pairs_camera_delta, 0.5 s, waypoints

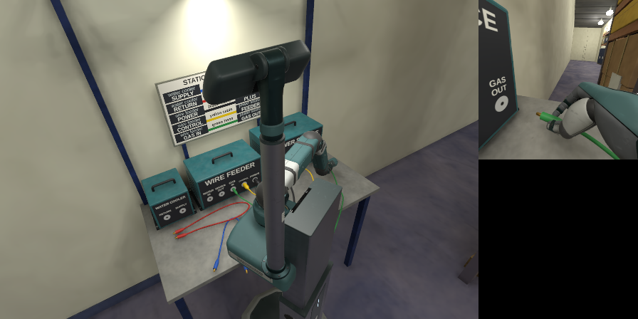R 552 34 1632, 1 21 98, 90 -42 8, 3, tips 16 34 124, 16 59 126, 7 45 62. Base. Camera 1977, -10 -80 -59

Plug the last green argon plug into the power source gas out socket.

position x=-11 y=-32 z=+25 rotation rx=+5.0 ry=+4.4 rz=-18.7 grip=-3 thumb thumb_x=+2 thumb_y=+15 thumb_z=-5 index index_x=+3 index_y=-15 index_z=-5 middle middle_x=+0 middle_y=+0 middle_z=+1 | base forward=+0 left=+0 turn_left=+0.0
